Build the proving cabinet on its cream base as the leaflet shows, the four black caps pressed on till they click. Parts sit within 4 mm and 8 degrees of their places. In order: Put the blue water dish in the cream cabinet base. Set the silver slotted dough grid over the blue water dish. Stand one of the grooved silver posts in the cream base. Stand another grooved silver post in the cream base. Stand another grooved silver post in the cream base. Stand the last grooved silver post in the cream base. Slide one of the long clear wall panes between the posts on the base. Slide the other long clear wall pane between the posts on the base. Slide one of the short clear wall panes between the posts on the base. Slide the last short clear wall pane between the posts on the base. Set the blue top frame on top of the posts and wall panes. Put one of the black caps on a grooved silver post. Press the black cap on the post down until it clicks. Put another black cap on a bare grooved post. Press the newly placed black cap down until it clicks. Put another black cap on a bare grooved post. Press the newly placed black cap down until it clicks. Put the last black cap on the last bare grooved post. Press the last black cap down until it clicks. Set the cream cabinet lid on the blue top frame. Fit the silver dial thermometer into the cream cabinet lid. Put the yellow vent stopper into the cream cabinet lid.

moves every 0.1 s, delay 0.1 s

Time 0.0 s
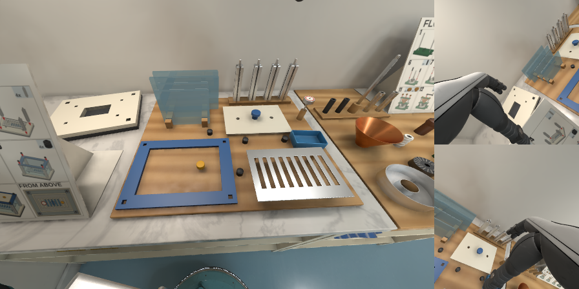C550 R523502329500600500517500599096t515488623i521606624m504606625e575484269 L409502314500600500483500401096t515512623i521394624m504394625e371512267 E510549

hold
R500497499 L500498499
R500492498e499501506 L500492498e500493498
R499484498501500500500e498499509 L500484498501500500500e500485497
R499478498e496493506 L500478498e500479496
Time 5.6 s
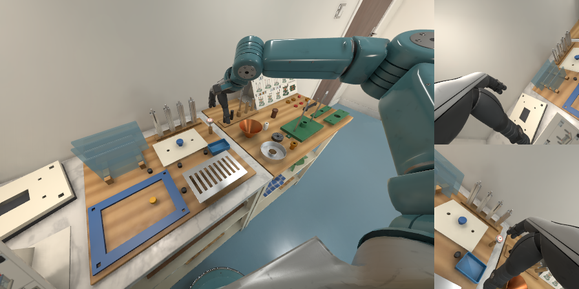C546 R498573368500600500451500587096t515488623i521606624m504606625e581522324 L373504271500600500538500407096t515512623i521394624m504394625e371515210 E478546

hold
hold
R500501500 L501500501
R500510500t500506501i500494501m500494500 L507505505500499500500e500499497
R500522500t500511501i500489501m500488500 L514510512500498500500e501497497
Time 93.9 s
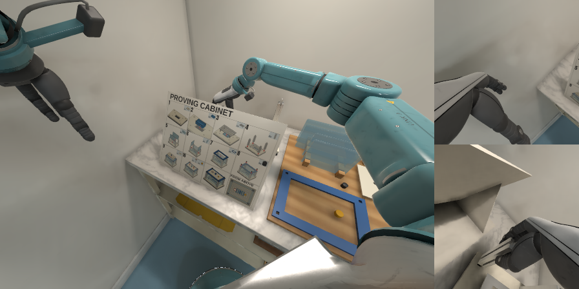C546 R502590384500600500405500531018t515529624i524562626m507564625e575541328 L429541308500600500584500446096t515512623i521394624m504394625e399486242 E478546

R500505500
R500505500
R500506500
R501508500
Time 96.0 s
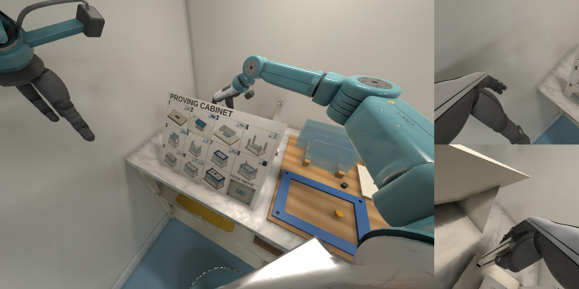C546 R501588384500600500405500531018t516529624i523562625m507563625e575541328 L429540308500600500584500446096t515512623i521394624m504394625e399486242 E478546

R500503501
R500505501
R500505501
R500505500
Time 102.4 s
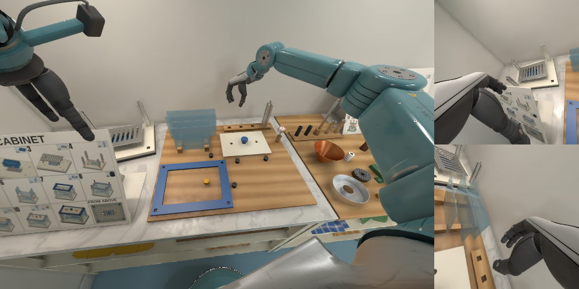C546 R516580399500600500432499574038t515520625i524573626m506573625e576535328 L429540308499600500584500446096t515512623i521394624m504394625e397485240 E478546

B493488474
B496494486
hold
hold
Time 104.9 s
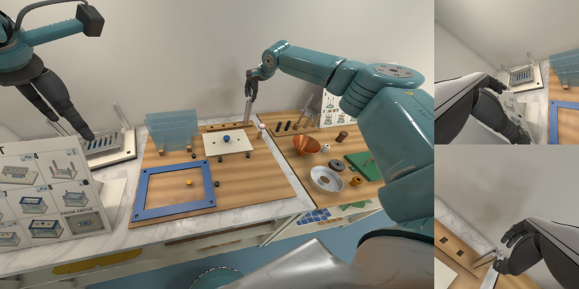C546 R535581413500600500481500598038t515520625i524573626m506573625e579534327 L429540308500600500584500446096t515512623i521394624m504394625e399485242 E478546

hold
hold
hold
R500499500
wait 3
R499510500e499501501
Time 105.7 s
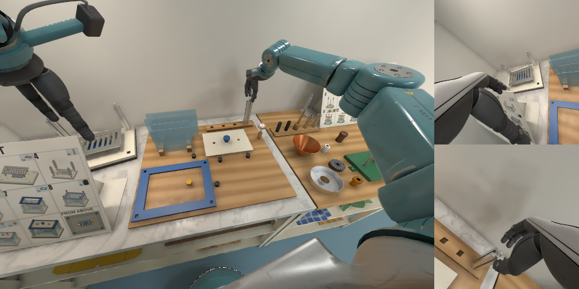C546 R535581413500600501481499598038t515520625i524573626m506573625e579534327 L429540308500600500584500446096t515512623i521394624m504394625e399485242 E478546

R499521500e499505501
R500528500499500500500e499508500
R500528500499499500500t500504500i500496500m500497500e498511501
R500523500t500506500i500493500m500495500
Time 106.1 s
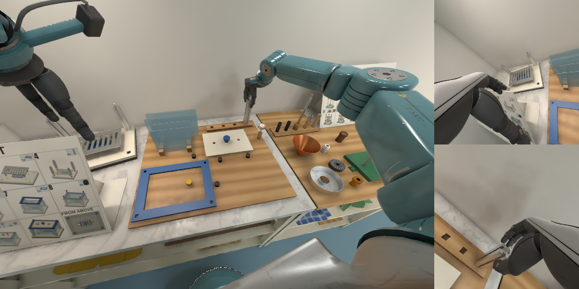C546 R535590413500600500481500598038t515520625i524573626m506573625e578536327 L429540308500600500584500446096t515512623i521394624m504394625e399485242 E478546

R500516500t500506500
R500509500t500505500i500493500m500495500
R500503500t500505500i500493500m500495500
Rt500505500i500493500m500495500
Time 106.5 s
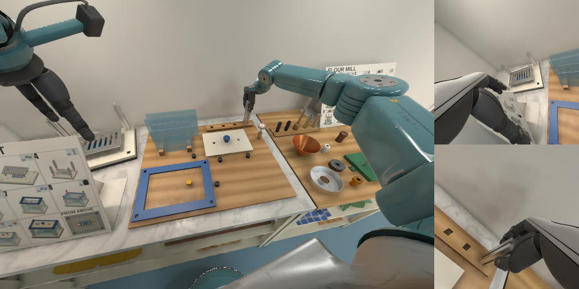C546 R535596413500600500480500598024t515527625i524565626m506567625e578540328 L429540308500600500584500446096t515512623i521394624m504394625e399486242 E478546

Rt500500499i499498499m500495500
Rt500500499i499499499m500495500
Rt501508498i499494498m500499499
Rt501514497i499492498m500498498
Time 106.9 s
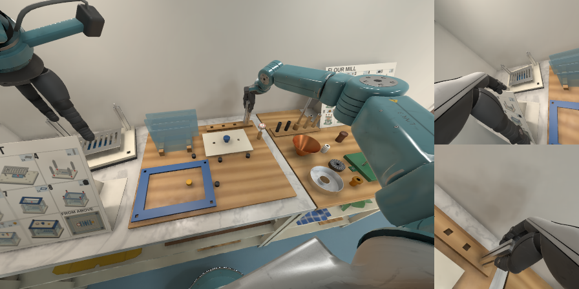C546 R535596413500600500481500598021t515526624i524563626m506562626e578540327 L429540308500600500584500446096t515512623i521394624m504394625e399485242 E478546

Rt502519496i499490498m500496498
R500498500t502517496m500494498
R500488500
R499475499500499500500
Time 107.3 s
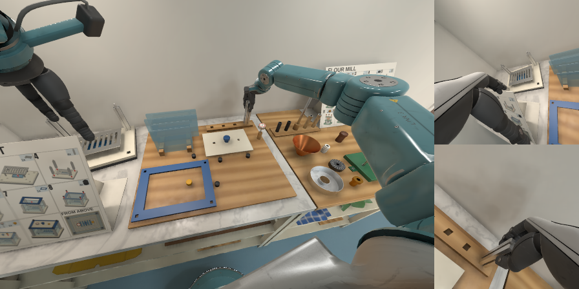C546 R535595413500600499481501598018t515529625i525562626m507564625e578540327 L429540308500600500584500446096t515512623i521394624m504394625e399486242 E478546

R495462496500495500500
R490455493500491500500
R485453490500487500500
R482456487500484500500e499482499
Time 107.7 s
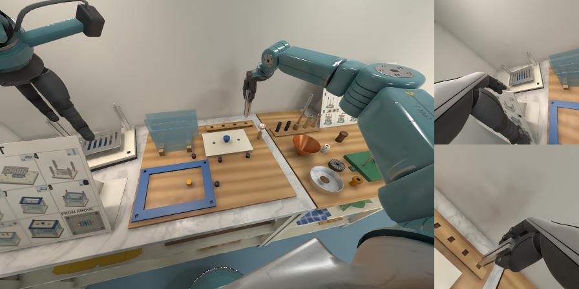C546 R532579411500600500472500596018t515529625i525562626m507564625e579534327 L429540308500600500584500446096t515512623i521394624m504394625e399486242 E478546

R482461487500484500500e497484500
R485467489500486500500e495487501
R488474492500489500500e496490499
R491480494500492500500
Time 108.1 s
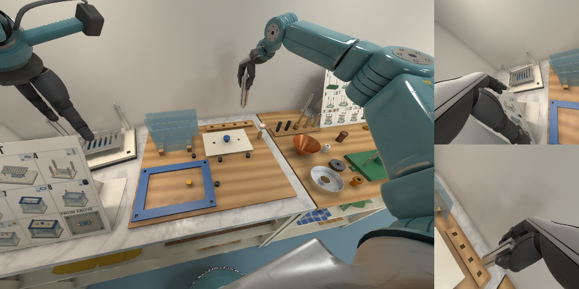C546 R525563405500600500451500587018t515529625i525562626m507564625e578528326 L429540308500600500584500446096t515512623i521394624m504394625e399486242 E478546

R495489496
R498497499499499500500
hold
R500500500
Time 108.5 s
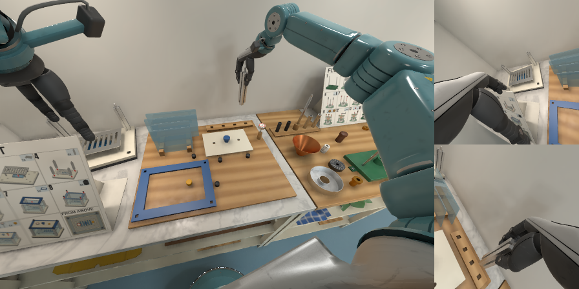C546 R523560404500600500447500585018t515529625i525562626m507564625e577526327 L429541308500600500584500446096t515512623i521394624m504394625e399486242 E478546

B500501501
B503508510
B507520525
B511533542
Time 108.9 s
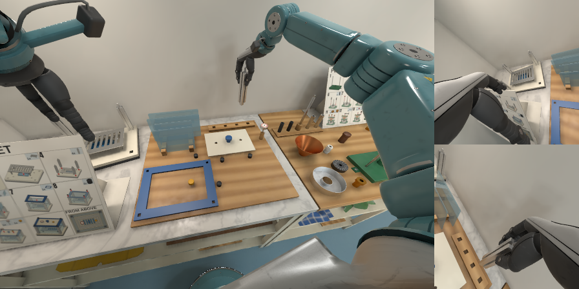C546 R523560404500600499447500585018t515529625i525562626m507564625e578526326 L429540308499600500584501446096t515512623i521394624m504394625e399486243 E478546

B514543555
B515549562
B515551563
B514547559
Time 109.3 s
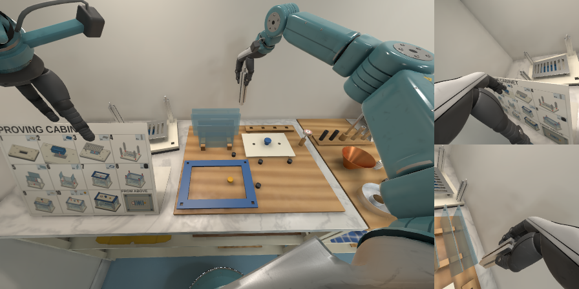C546 R523560404500600499447501585018t515529625i525562626m507564625e582526325 L429541308500600500584500446096t515512623i521394624m504394625e403486245 E478546

B512538549
B508526534
Rt503515495i498489496m499493497 B504512516
hold
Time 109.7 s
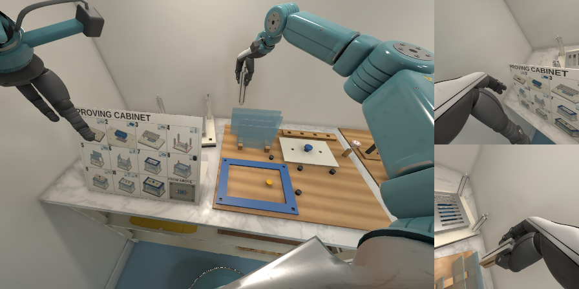C546 R523560404501600499447501585018t515529625i525562626m507564625e579526326 L430541308500600500584500446096t515512623i521394624m504394625e401486243 E478546

hold
hold
hold
hold
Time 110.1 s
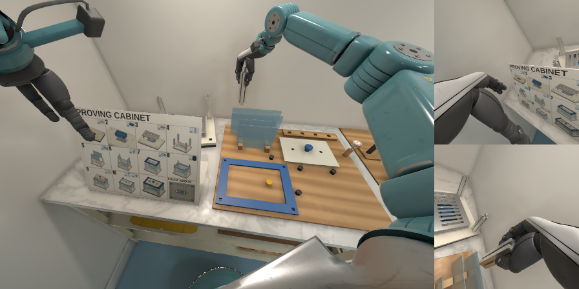C546 R523560404500600499447501585018t515528624i525561626m506563625e577526327 L429541308500600500584500446096t515512623i521394624m504394625e399486242 E478546

hold
hold
hold
R495500496500496500500
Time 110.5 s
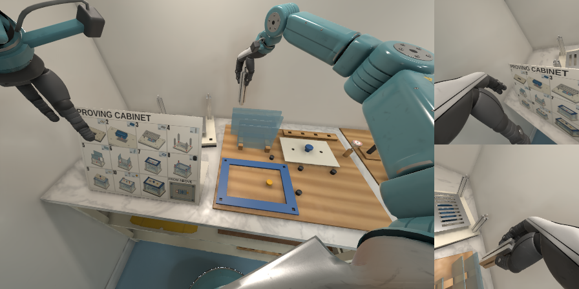C546 R523560404500600499447501585018t515528624i525561626m506563625e577526327 L429541308500600500584500446096t515512623i521394624m504394625e399486242 E478546

R490501493500491500500
R486502490500487500500
R482502487500484500500
R479502485500482500500
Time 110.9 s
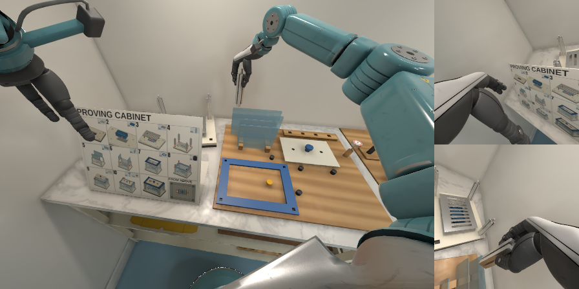C546 R519561401500600500435500576018t515528624i525561626m506563625e576527327 L429541308500600500584500446096t515512623i521394624m504394625e399486242 E478546

R478503485500481500500
R479503485500480500500
R479503485500480500500
R479507485500481500500
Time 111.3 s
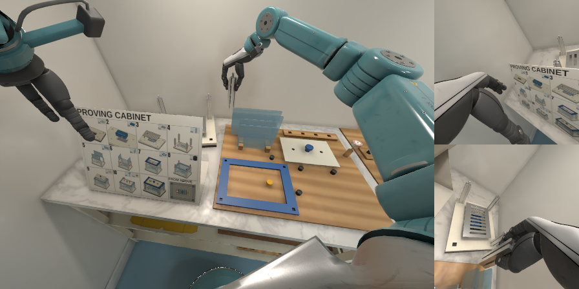C546 R510562395501600500416500555018t515528624i525561626m506563625e574529328 L429541308500600500584500446096t515512623i521394624m504394625e399486242 E478546

R479511485500481500500
R479515485500481500500
R479516485499481501500e487507503
R478517485499481500500
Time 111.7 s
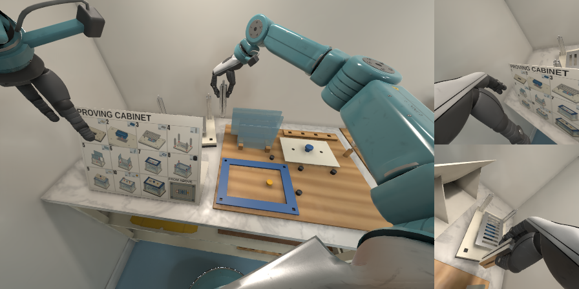C546 R501567388501600500404500529018t515528624i525561626m506563625e569532330 L429541308500600500584500446096t515512623i521394624m504394625e399486242 E478546

R479517485500481500500
R479519485500482500500
R481520486500483500500
R486525490500487500500
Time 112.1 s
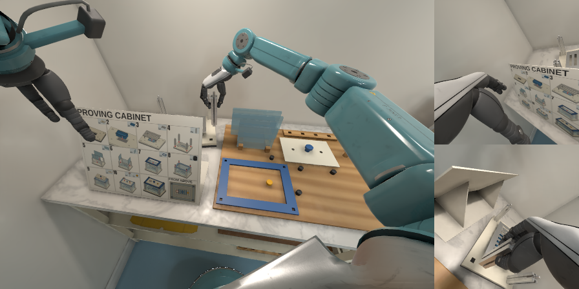C546 R492575382500600500400500502018t515528624i525561626m506563625e562536331 L429541308500600500584500446096t515512623i521394624m504394625e399486242 E478546

R491529493500492500500
R496526497
R499519499500499500500
R500510500
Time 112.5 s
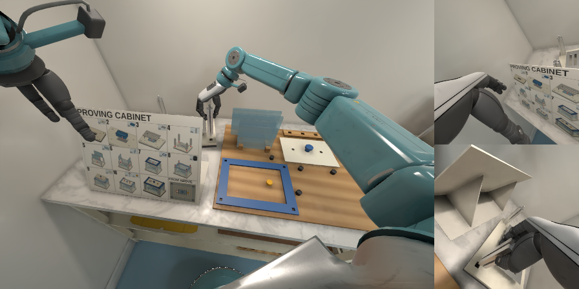C546 R488586379500600500400500492018t515528624i525561626m506563625e558542331 L429541308500600500584500446096t515512623i521394624m504394625e399486242 E478546

R500503500
hold
R500500500
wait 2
R500501499
R501503498500502500500
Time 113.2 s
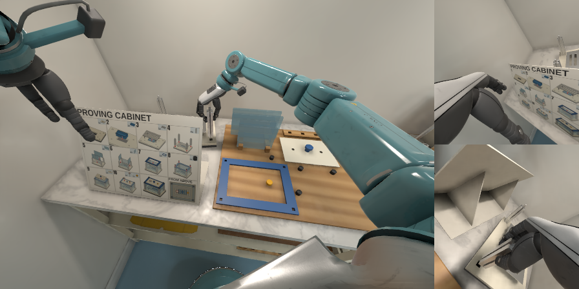C546 R488588379500600500400500492018t515528624i525561626m506563625e558544331 L429541308500600500584500446096t515512623i521394624m504394625e399486242 E478546

R501505498500503500500
R501505500
R500505500
R500505500e501499500
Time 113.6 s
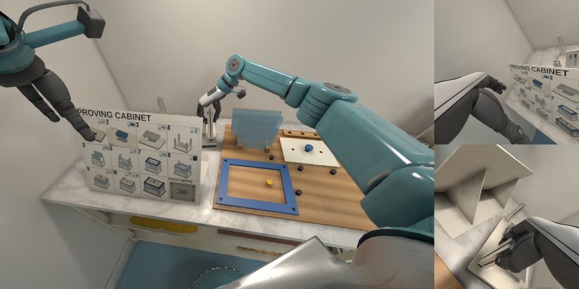C546 R489590379500600500400500494018t515528624i525561626m506563625e560545331 L429541308500600500584500446096t515512623i521394624m504394625e399486242 E478546

R500505500
R500505500
R500506500
R500506501
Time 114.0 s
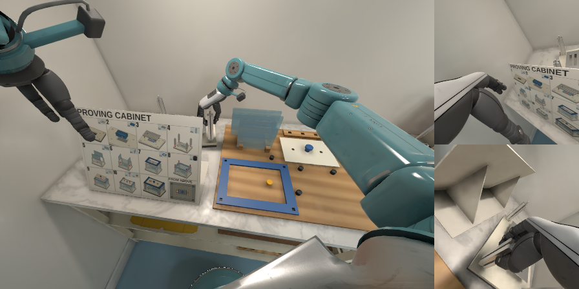C546 R488592379500600500400500494018t515528624i525561626m506563625e560545331 L429541308500600500584500446096t515512623i521394624m504394625e399486242 E478546

R500505501
R499505501
R499505501
hold
